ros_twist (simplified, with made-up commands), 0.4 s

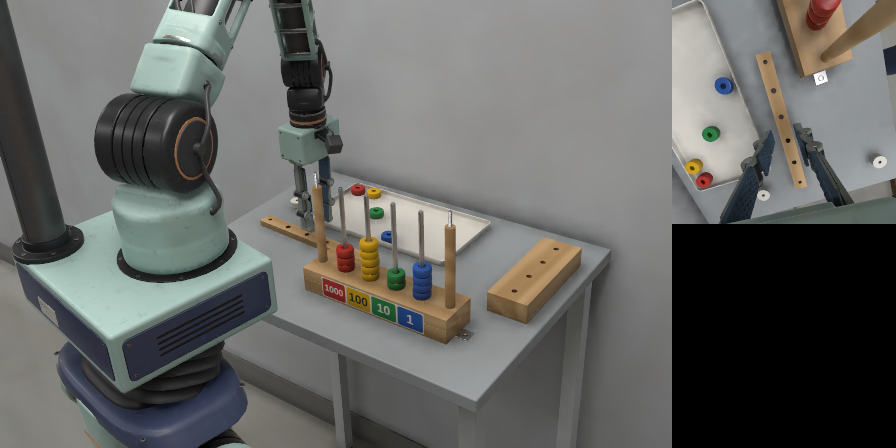R 433 234 63, -1 0 -100, -99 -12 1, 36. Base. Camera -379 -819 781, 55 68 -49, 75 -66 -7

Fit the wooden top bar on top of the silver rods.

twist: {linear: {x: -0.001, y: 0.003, z: -0.010}, angular: {x: 0.00, y: 0.00, z: 0.00}}
gripper: {position: 0.036}
cmd_vel: {linear: {x: 0.000, y: 0.000}, angular: {z: 0.000}}
